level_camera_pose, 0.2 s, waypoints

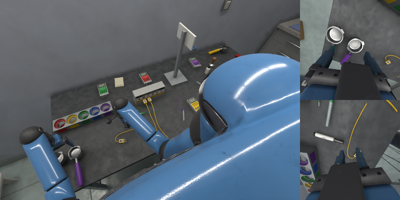R -145 764 357, 0 100 0, 71 0 -71, 36. L -468 737 189, 0 100 0, 78 0 62, 94. Base. Camera 880, 0 82 57, 100 0 0
R464691339500600500571500429036 L383684297500600500578500562094 B500500500

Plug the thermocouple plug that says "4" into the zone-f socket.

R459691332500600500558500418036
